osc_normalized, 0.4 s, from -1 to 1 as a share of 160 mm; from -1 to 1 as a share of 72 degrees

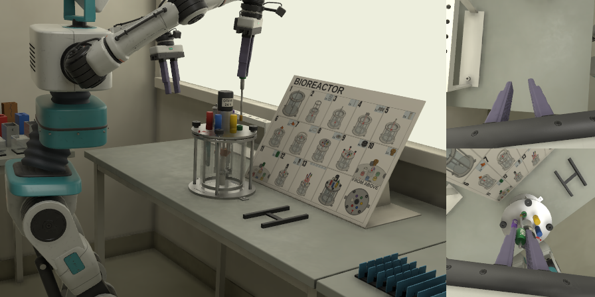R 527 -168 364, -8 6 -99, -60 -80 0, 20. L 462 335 232, 11 -24 -97, -91 -42 0, 34. Base. Camera -236 -1949 607, 36 90 -24, 93 -36 4

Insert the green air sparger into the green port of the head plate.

[-0.033, -0.038, -0.110, 0.000, 0.000, 0.000, 1.00, 0.000, 0.000, 0.000, 0.000, 0.000, 0.000, 0.47, 0.000, 0.000, 0.000]
